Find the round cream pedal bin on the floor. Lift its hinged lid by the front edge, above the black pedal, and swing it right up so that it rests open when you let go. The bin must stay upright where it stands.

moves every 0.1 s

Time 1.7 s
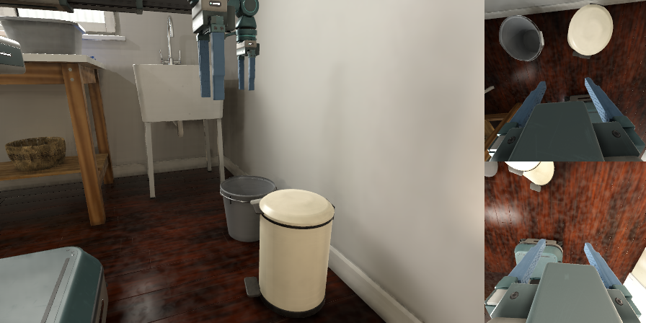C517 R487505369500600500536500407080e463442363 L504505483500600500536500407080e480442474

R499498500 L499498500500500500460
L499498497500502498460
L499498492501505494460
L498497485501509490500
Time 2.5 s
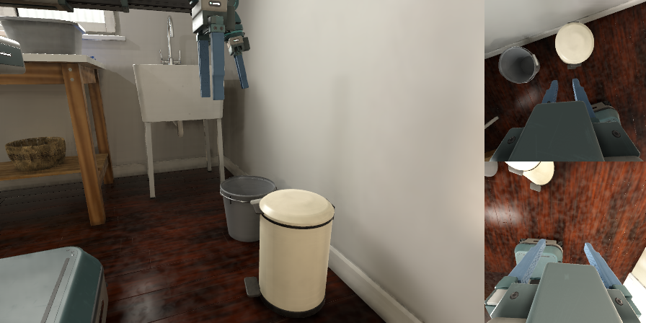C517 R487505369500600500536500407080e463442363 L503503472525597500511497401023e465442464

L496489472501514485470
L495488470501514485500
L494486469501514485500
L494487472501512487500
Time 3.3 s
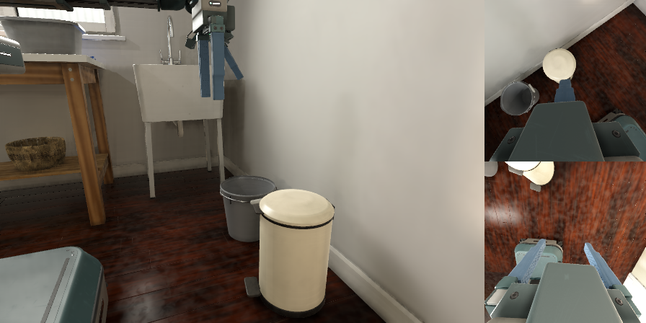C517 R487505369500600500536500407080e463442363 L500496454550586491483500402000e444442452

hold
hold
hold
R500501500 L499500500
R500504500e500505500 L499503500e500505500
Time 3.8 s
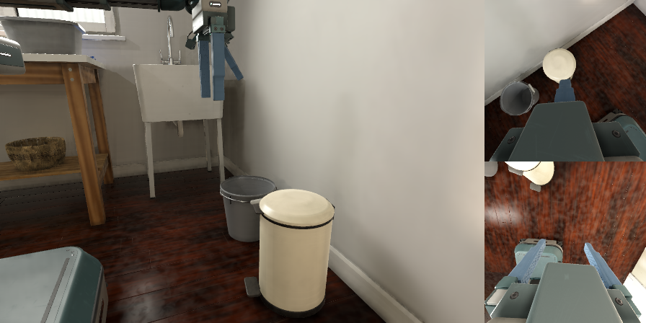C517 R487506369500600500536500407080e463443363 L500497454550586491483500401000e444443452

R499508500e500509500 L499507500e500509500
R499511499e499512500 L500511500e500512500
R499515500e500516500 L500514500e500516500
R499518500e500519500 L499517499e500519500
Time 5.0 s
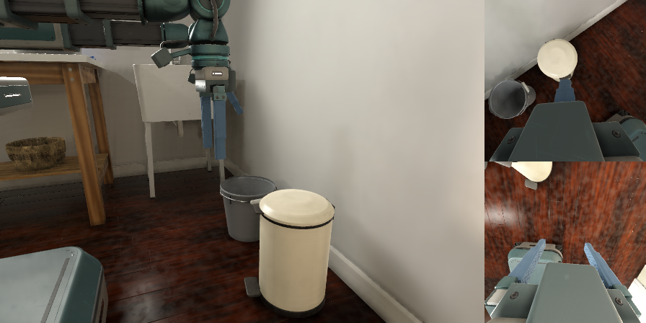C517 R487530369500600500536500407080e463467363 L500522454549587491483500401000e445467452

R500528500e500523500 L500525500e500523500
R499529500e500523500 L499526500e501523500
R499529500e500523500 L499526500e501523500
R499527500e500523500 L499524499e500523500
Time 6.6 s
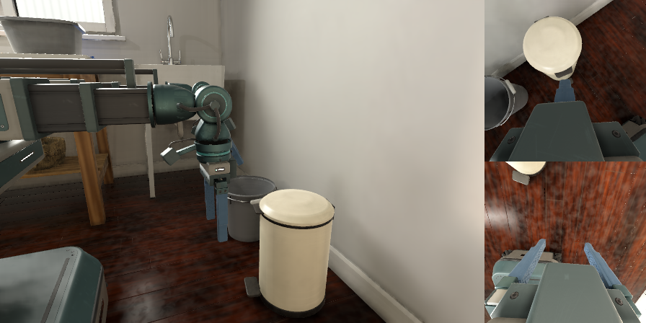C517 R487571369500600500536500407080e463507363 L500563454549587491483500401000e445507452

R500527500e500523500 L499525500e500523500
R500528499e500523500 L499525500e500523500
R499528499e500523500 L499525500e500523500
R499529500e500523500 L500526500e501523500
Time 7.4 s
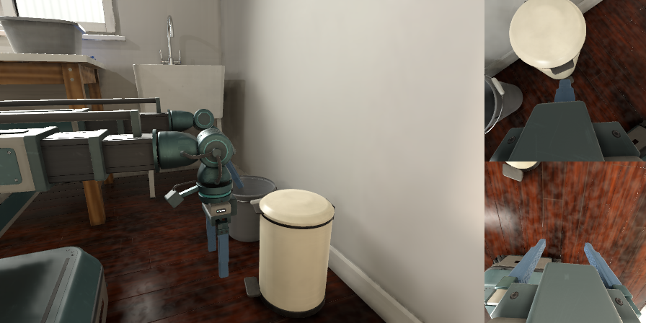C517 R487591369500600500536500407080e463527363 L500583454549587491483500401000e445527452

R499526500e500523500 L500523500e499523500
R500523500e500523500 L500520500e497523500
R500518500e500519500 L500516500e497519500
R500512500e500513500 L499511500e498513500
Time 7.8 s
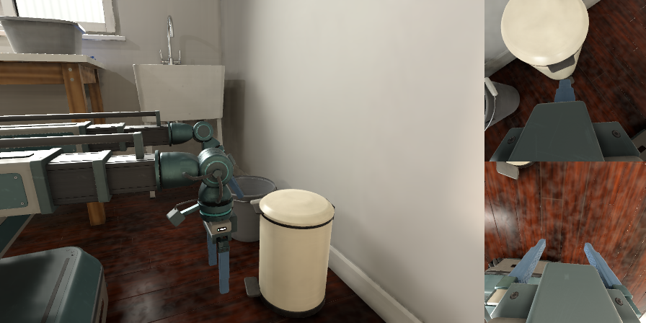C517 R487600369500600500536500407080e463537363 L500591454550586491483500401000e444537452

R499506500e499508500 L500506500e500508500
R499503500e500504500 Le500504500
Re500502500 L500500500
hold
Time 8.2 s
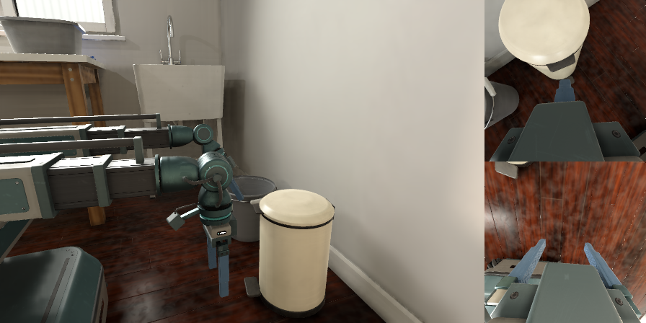C517 R487602369500600500536500407080e463539363 L500593454550586491483500401000e444539452

hold
hold
R500500500 L499500499
R500506500e500507500 L499505500e499507500
R500514500e500515500 L499514500e500515500
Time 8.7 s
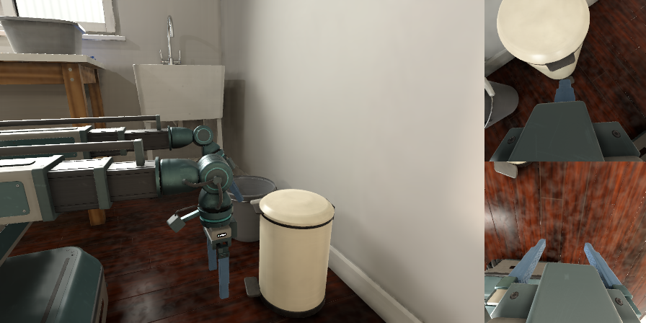C517 R487603369500600500536500407080e463540363 L500595454550586491483500401000e444540452

R500522500e500521500 L500522500e502521500
R500528500e500523500 L500527500e504523499
R499528500e500523500 L500527500e503523500
R499527500e499523500 L499526500e502523500
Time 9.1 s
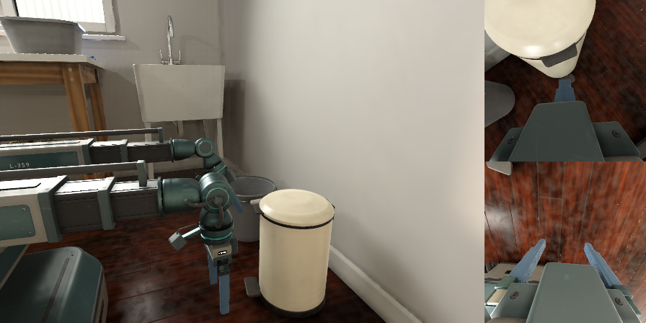C517 R487614369500600500536500407080e463549363 L500605454549587491483500401000e445549452

R500528500e500522500 L499526500e501522500
R500526500e500522500 L500523500e499522500
R500520500e500521500 L500517500e496521500
Le496512500
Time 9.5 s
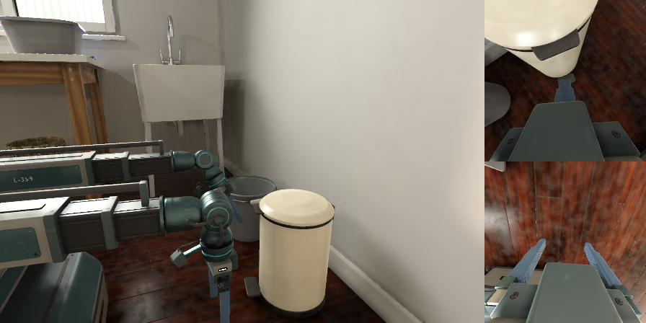C517 R487623369500600500536500407080e463559363 L500614454550586491483500401000e445559452

hold
L500497500
hold
hold
L512495497500501496500
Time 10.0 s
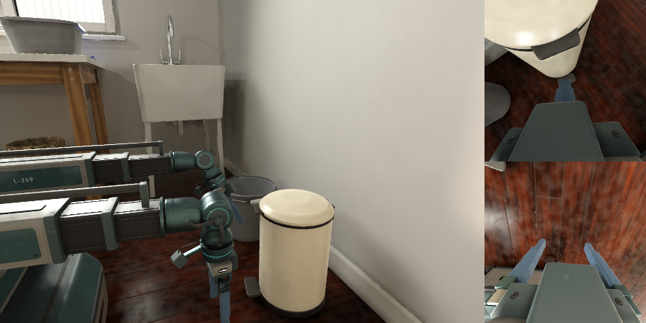C517 R487623369500600500536500407080e463560363 L500614454550586491483500401000e444560452

L524491494499501493500
L527489494499500492500
L522488496499500491500
L515487497498500491500
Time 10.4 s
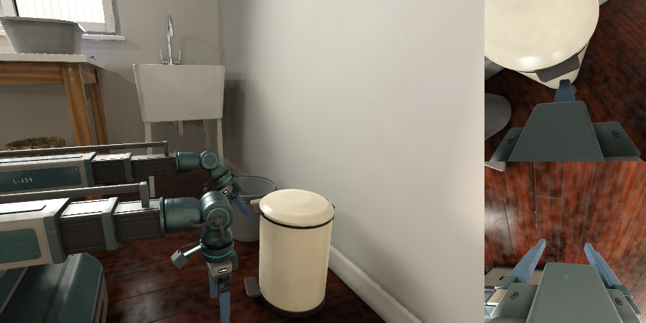C517 R487623369500600500536500407080e463560363 L510610452559580490482501402000e449560451

L508486498498500491500
L503483499498500489500
L501479500498500487500
L501474500497500484500
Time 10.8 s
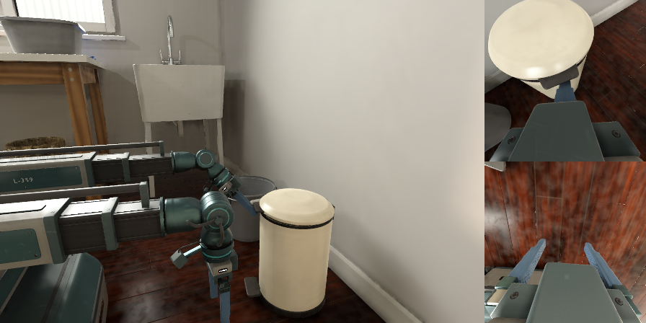C517 R487623369500600500536500407080e463560363 L512605452568572488482500402000e444560452

L502469500497500482500
L504465500496500481500
L506463501496500481500
L509461502496500481500
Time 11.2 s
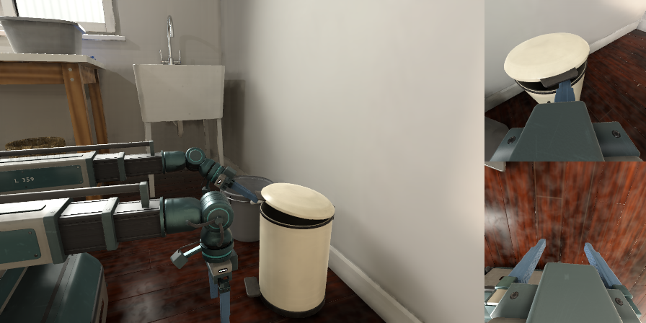C517 R487623369500600500536500407080e463560363 L514591452585549484482500402000e437560453

L511460502497500481500
L515459501497500481500
L518459501497500481500
L522458502496500481500
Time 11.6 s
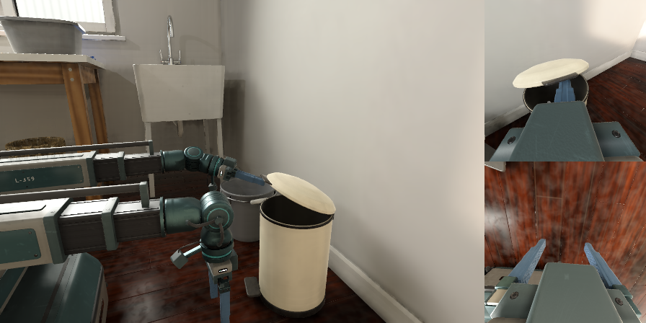C517 R487623369500600500536500407080e463560363 L520575453595525482482501402000e436560455

L525457503496500481500
L530457504496500481500
L535457504497500481500
L540460505497500482500
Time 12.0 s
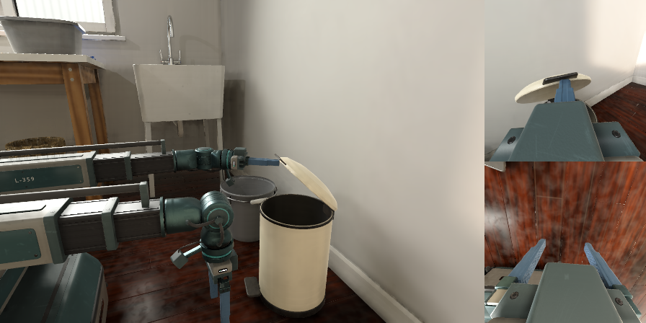C517 R487623369500600500536500407080e463560363 L532559454598498482482500402000e447560457

L543462505497500483500
L546466506497500485500
L549470506497500487500
L551476506498500489500
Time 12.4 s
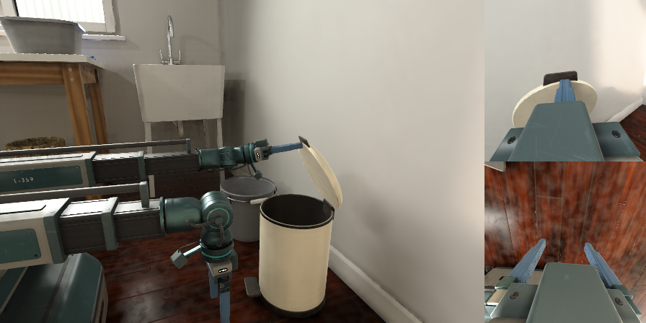C517 R487623369500600500536500407080e463560363 L551546457596477483482500402000e467560460

L549481506498500492500
L544486505499500494500
L537490505499500496500
L530493504
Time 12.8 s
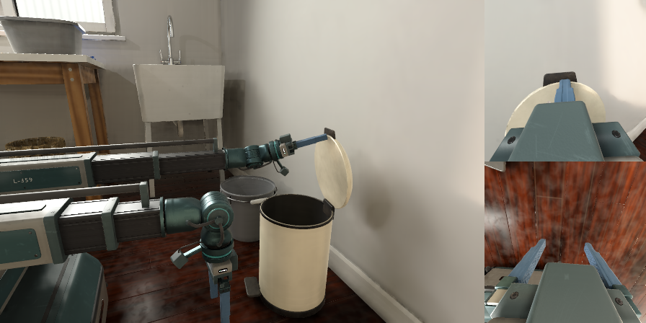C517 R487623369500600500536500407080e463560363 L568541459593469483482500402000e487560463

L524496503500500499500
L517497502
L512498501
hold
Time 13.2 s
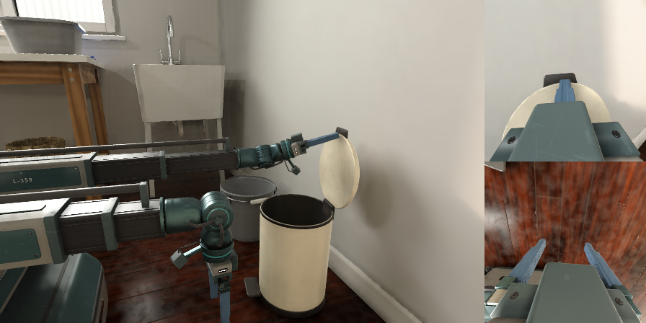C517 R487623369500600500536500407080e463560363 L578540461593467483482500402000e496560464

L501498500
hold
hold
hold
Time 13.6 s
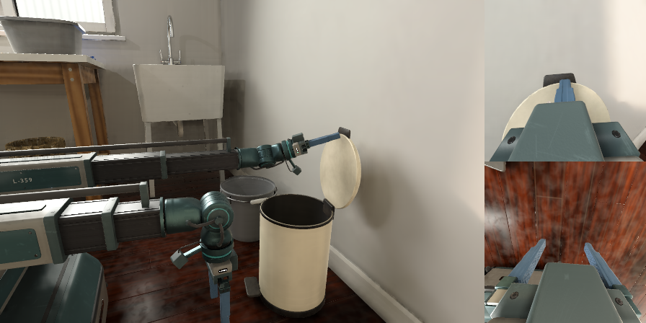C517 R487623369500600500536500407080e463560363 L578540461593467483482500402000e496560464

L486498498500500500540
L472498496500500500540
L457497494500500499540
L450498493500500499540
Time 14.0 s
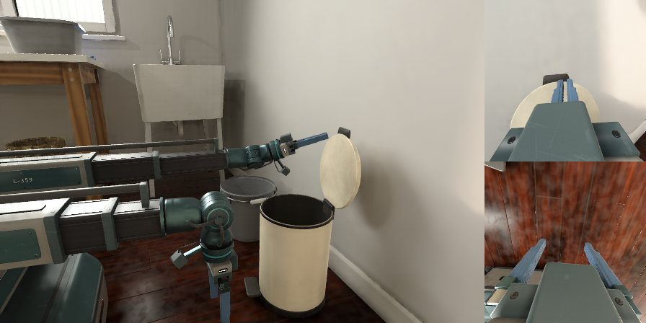C517 R487623369500600500536500407080e463560363 L566540459593467483482500402013e486560462

L445498492500500500540
L445498492500500500540
L446498492500500500540
L447498493500500500531
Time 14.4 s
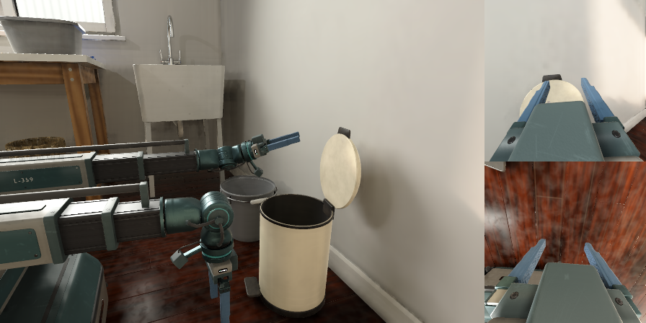C517 R487623369500600500536500407080e463560363 L543540456593467484483500402071e463560458

L457498494
L468498495
L484498497
hold
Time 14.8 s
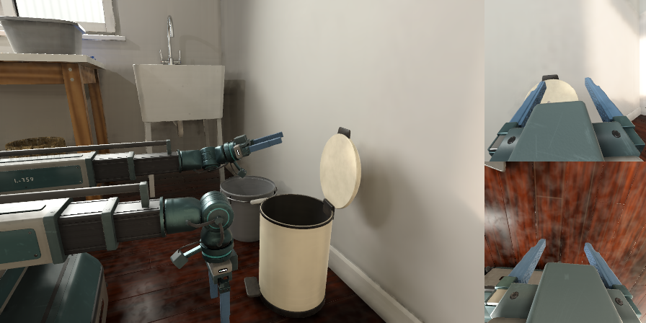C517 R487623369500600500536500407080e463560363 L531540454593467483483500402080e449560456

hold
hold
L499498500
hold
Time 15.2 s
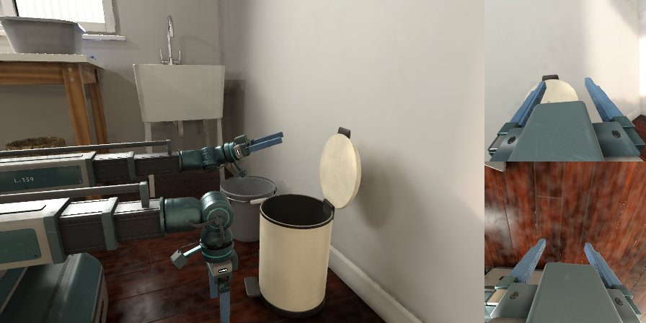C517 R487623369500600500536500407080e463560363 L532540454593467483483500402080e450560456

hold
hold
hold
hold
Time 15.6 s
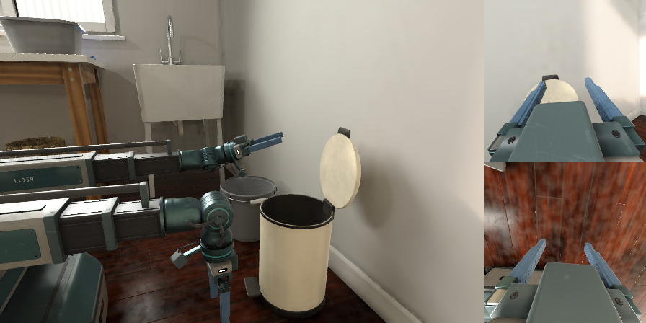C517 R487623369500600500536500407080e463560363 L532540454593467483483500402080e449560456

done
